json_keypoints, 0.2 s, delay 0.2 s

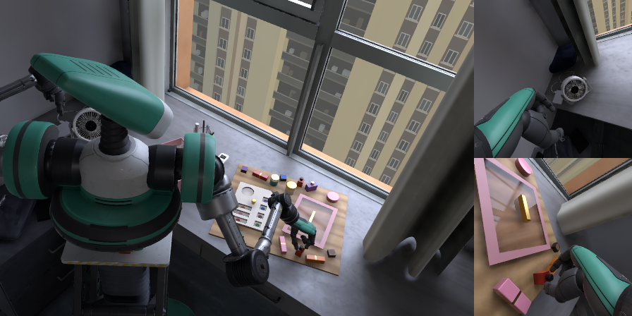R 112 -604 856, -37 -6 -93, 14 -99 1, 11, tips 15 29 124, 15 67 126, 6 43 75, -10 41 66, -21 39 60. L 453 281 1142, 0 -1 -100, -99 -17 0, 23, tips 15 -21 124, 15 -73 126, 7 -44 74, -10 -40 66, -22 -39 60. Base. Camera -741 -182 2046, 73 -11 -67, -4 -99 13
{"right": {"points": [156.7, -596.5, 967.2, 110.0, -588.6, 855.8, 114.3, -619.6, 856.2], "thumb": [15.2, 28.8, 124.2], "index": [15.4, 66.6, 126.1], "middle": [6.4, 43.5, 74.5], "ring": [-9.6, 40.8, 66.1], "little": [-21.3, 39.0, 59.7]}, "left": {"points": [452.5, 282.1, 1261.9, 431.7, 277.7, 1141.8, 474.0, 285.0, 1141.9], "thumb": [14.9, -20.7, 124.2], "index": [14.8, -73.3, 125.7], "middle": [6.5, -43.9, 73.7], "ring": [-10.1, -40.3, 66.0], "little": [-21.5, -39.2, 59.6]}, "base": [0.0, 0.0, 0.000]}

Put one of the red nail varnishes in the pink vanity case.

{"right": {"points": [156.7, -596.5, 967.2, 110.6, -593.1, 855.9, 113.7, -615.1, 856.1], "thumb": [15.3, 34.7, 124.2], "index": [16.5, 58.6, 126.1], "middle": [6.3, 43.4, 74.6], "ring": [-9.6, 40.8, 65.7], "little": [-21.1, 39.0, 59.8]}, "left": {"points": [452.6, 282.1, 1261.8, 431.4, 277.6, 1141.8, 474.4, 285.0, 1141.9], "thumb": [15.1, -20.9, 124.2], "index": [14.7, -72.9, 125.7], "middle": [6.5, -44.0, 74.0], "ring": [-10.1, -40.5, 65.4], "little": [-20.7, -39.3, 59.6]}, "base": [0.0, 0.1, 0.000]}
